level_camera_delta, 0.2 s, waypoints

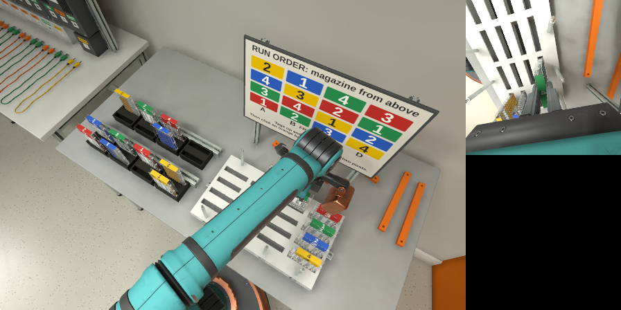R 160 744 287, 0 100 0, 54 0 84, 13. Base. Camera 905, -3 88 48, 100 3 0

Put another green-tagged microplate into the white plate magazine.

R499521501500500500487
